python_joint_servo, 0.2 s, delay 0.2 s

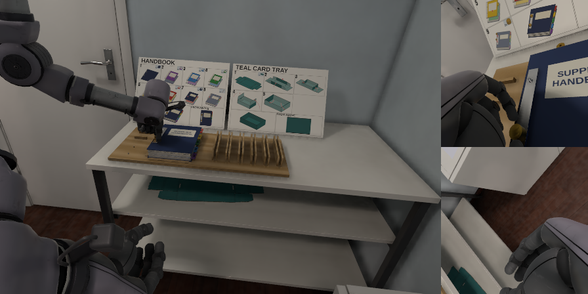R joints -39 19 122 49 -51 96, 273 -207 183, 37 90 -23, 26 -34 -91, 16, tips 15 31 124, 22 62 125, 5 62 125, -12 63 122, -31 63 109. L joints -11 0 81 -35 -84 116, 283 376 56, 1 -1 -100, 31 -95 1, 12, tips 15 -27 108, 23 -65 109, 5 -43 74, -11 -40 66, -27 -38 59. Torso joints 674. Base. Camera 297 -485 491, 23 85 -48, 97 -23 5
right.servo_j([-0.684, 0.335, 2.134, 0.848, -0.882, 1.667])
right.gripper.move(0.016)
right.move_thumb(0.015, 0.031, 0.124)
right.move_index(0.022, 0.062, 0.125)
right.move_middle(0.005, 0.062, 0.125)
right.move_ring(-0.012, 0.063, 0.122)
right.move_little(-0.031, 0.063, 0.109)
left.servo_j([-0.187, -0.003, 1.409, -0.612, -1.458, 2.030])
left.gripper.move(0.012)
left.move_thumb(0.015, -0.027, 0.108)
left.move_index(0.023, -0.065, 0.109)
left.move_middle(0.005, -0.043, 0.074)
left.move_ring(-0.011, -0.040, 0.066)
left.move_little(-0.027, -0.038, 0.059)
torso.move(0.674)
base.move(0.000, 0.000, 0.000)

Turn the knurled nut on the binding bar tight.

right.servo_j([-0.686, 0.339, 2.134, 0.850, -0.881, 1.667])
right.move_thumb(0.016, 0.031, 0.124)
right.move_index(0.022, 0.063, 0.125)
right.move_middle(0.005, 0.062, 0.126)
left.servo_j([-0.013, 0.034, 1.263, -0.361, -1.769, 2.484])
left.move_index(0.022, -0.065, 0.109)
